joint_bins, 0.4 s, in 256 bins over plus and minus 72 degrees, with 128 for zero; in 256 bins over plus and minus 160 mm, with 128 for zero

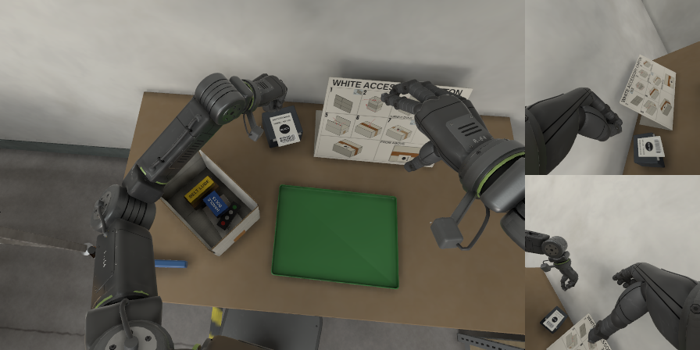R joints 103 47 -65 127 72 -70 51, 453 -46 680, 33 24 -91, 74 54 41, 81, tips 13 -10 103, 18 89 104, 3 89 105, -10 90 102, -23 88 86. L joints 44 36 -32 101 53 -69 4, 599 153 424, 17 -12 -98, -82 54 -20, 0, tips 12 -33 104, 18 -40 105, 3 -41 105, -10 -42 102, -23 -44 92. Torso joints 924. Base. Camera 219 82 1066, 31 9 -95, 26 -97 0

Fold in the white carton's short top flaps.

128 128 128 128 128 128 128 255 128 128 128 128 128 128 128 128 128 128 128 128 128 128 128 128 128 128 128 128 128 128 0 128 128 128 128 128 128 128 128 128 128 128 128 128 128 128 128 114 163 151
